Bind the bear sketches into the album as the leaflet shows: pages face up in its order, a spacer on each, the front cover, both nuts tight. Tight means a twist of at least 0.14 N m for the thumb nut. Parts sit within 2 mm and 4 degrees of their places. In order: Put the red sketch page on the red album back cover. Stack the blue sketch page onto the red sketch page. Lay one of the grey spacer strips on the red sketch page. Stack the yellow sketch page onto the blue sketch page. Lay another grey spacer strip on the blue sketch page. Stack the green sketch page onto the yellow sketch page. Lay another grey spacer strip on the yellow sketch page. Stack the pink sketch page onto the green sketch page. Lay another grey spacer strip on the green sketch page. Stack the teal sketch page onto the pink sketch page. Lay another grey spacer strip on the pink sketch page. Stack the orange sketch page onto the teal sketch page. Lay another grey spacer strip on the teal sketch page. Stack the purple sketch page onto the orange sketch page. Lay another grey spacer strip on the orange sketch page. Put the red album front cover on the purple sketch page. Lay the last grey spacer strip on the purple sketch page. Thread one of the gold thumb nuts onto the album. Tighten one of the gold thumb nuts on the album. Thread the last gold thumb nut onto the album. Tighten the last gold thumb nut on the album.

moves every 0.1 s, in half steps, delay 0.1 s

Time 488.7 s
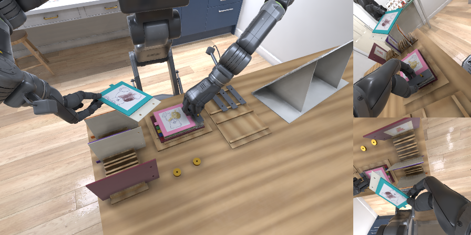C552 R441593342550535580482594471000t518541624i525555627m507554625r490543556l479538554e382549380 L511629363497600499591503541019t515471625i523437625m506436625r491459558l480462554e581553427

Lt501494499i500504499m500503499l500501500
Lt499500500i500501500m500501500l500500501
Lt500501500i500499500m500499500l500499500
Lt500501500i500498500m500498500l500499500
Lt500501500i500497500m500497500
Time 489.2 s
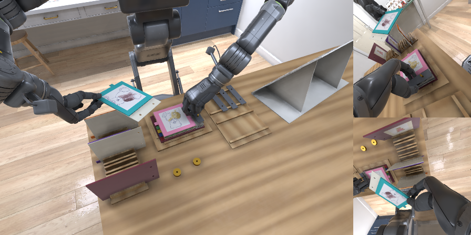C552 R441593342550535580482594471000t518541624i525555627m507554625r490543556l479538554e382549380 L511629363497600499591503541023t514473625i523435626m506435625r490459558l479461554e581553427

L501492502t500502500i500497500m500497500e498490497
L501468502498498501500t500507500i500492500m500492500r500500502l500500502
R505498504 L499436503497494502500t501510500i500490500m500490500r500501504
R524500511 L493406507493480507500
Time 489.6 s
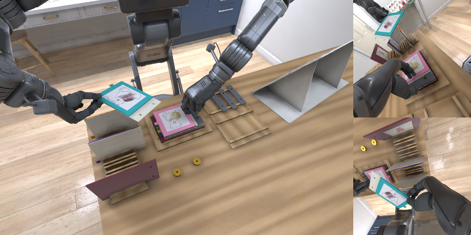C552 R441593342550535580482594471000t518541624i525555627m507554625r490543556l479538554e382549380 L511623363496600498590504543038t515479625i524427626m506427625r491459560l479461556e582548428

R545500519 L487390510488466515500r500502503l501500502e529412527
R553502521e516502492 L485400510488464515500r500500502e517404523
R550502520 L486420508490470514500r500500502l500500502e499412513
R549500519 L483428506491472513500e503438517
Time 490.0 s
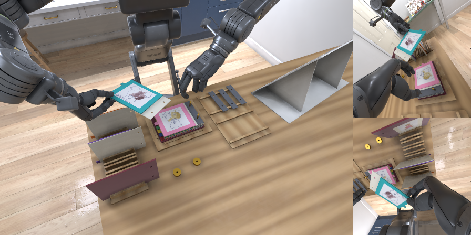C552 R451593345550535580482594470000t518541624i525555627m507554625r490543556l479538554e385549379 L508602364488598487577517562045t515484625i524423626m506423625r491460564l479462558e586528432

R549506519 L473444505494472513500r499500502l500500501e510498513
R555504520 L457454496491472513500l500499501
R559502522 L447462486489470512500e497574483
R553500521 L442470482489472512500r500499501e486574473
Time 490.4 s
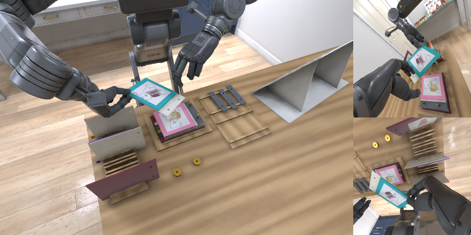C552 R462595349549535580481594471000t518541624i525555627m507554625r490543556l479538554e390551377 L499592363483596479561527574046t515484625i523423626m506423625r490460565l478461559e587534432

R547502518 L443482481491476513500e473564468
R532500513 L457492484494484509500e473538472
L478498495
hold
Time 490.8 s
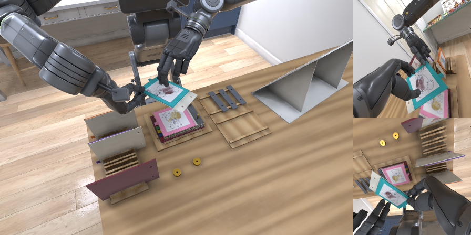C552 R469595352549535580481594471000t518541624i525555627m507554625r490543556l479538554e393551376 L490590359480594472550534580046t515484625i523423626m506423625r490460566l478461559e582542427

hold
hold
R501498502 L501498502
hold
R501500502
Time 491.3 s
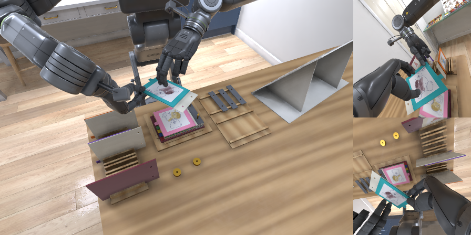C552 R469595352550535580481594471000t518541624i525555627m507554625r490543556l479538554e393551376 L490590359480594472550534580046t515484625i523423626m506423625r490460566l478461559e582542427

hold
hold
hold
Lt500501500i500497500
Lt499513500i500483498m500491499r500501505l501501501
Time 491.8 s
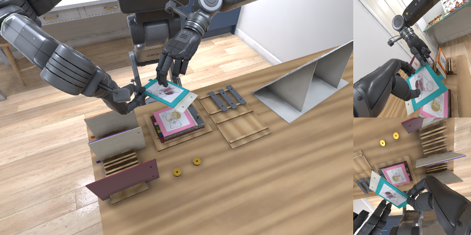C552 R469596351550535580481594471000t518541624i525555627m507554625r490543556l479538554e393551376 L490590359480594472550534580046t515484625i524423626m506423625r490460566l478461559e582542427

Lt499531497i499466493m500475497r498491529l501501516
Lt499542488i498458486m499459490r495455547l497480540
Lt499535485i498466484m498463487r496419532l492437538
Lt499522485r498429509l489417505
